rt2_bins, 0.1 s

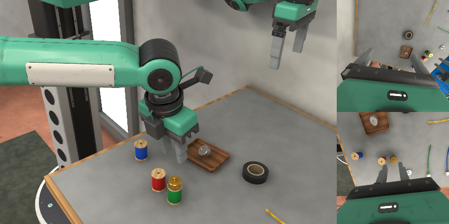R 612 -220 144, 2 19 -98, 100 -8 0, 32. L 689 78 281, 0 0 -100, 0 -100 0, 110. Camera 951 -631 588, -55 63 -55, 76 66 0

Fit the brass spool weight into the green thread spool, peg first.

0 128 128 133 128 128 128 181 128 128 128 128 128 128 0
